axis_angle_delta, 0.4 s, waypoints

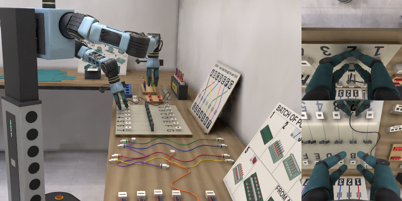R 464 -295 164, 0 0 -100, 62 78 0, 23, tips 19 -20 131, 19 20 131, -19 20 131, -19 -19 131. L 351 -197 40, 26 -20 -94, 63 78 0, 4, tips 18 10 131, 19 -10 131, -19 -13 132, -19 12 132. Base. Camera -784 -1591 509, 67 70 -24, 73 -69 3

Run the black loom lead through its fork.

right position: -1.5 1.4 -1.6; rotation: 0.63 0.78 -0.02 10.5; gripper: 1.1; thumb: 0.0 0.4 -0.1; index: 0.0 -0.7 -0.1; middle: 0.0 -0.6 -0.2; ring: 0.0 0.7 -0.2
left position: 0.0 0.0 -0.4; rotation: 0.33 0.94 0.05 0.5; gripper: 0.4; thumb: 0.0 0.0 0.0; index: 0.0 0.1 0.0; middle: 0.0 3.8 -2.5; ring: 0.0 -3.6 -2.2
base: 0.0 0.0 0.0
